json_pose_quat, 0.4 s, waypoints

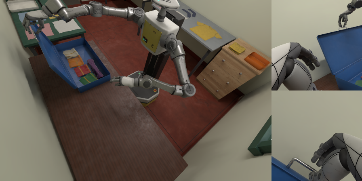R 936 -304 1212, 48 -2 -88, 88 -4 48, 21, tips 16 33 134, 26 70 136, 8 70 135, -11 43 71. L 632 210 1023, 39 -58 -72, -74 27 -62, 59, tips 12 -13 134, 26 -88 135, 7 -89 135, -11 -43 72. Base. Camera 926 662 1776, -42 -35 -84, -78 61 14
{"right": {"position": [0.936, -0.304, 1.212], "rotation": [0.180, 0.699, 0.670, 0.171], "gripper": 0.021, "thumb": [0.016, 0.033, 0.134], "index": [0.026, 0.070, 0.136], "middle": [0.008, 0.070, 0.135], "ring": [-0.011, 0.043, 0.071]}, "left": {"position": [0.632, 0.210, 1.023], "rotation": [0.019, -0.475, 0.795, -0.376], "gripper": 0.059, "thumb": [0.012, -0.013, 0.134], "index": [0.026, -0.088, 0.135], "middle": [0.007, -0.089, 0.135], "ring": [-0.011, -0.043, 0.072]}, "base": [0.000, 0.000, 0.000]}

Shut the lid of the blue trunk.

{"right": {"position": [0.940, -0.304, 1.206], "rotation": [0.183, 0.699, 0.670, 0.174], "gripper": 0.022, "thumb": [0.016, 0.032, 0.134]}, "left": {"thumb": [0.013, -0.014, 0.134], "index": [0.026, -0.087, 0.135], "middle": [0.007, -0.088, 0.135], "ring": [-0.011, -0.043, 0.071]}}
